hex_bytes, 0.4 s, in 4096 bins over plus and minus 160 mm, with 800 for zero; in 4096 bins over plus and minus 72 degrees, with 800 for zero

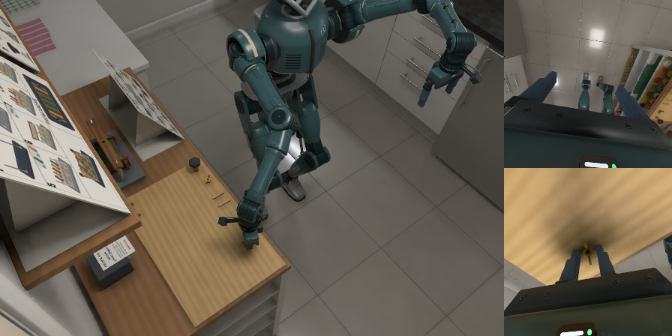R -2 1379 687, 0 100 0, -17 0 98, 30. L 599 1012 1022, 0 100 0, -86 0 -51, 110. Base. Camera 1403, 1 81 59, 100 -1 0

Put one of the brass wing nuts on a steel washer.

8087FD812800800800FF4800800800800800800000800800800
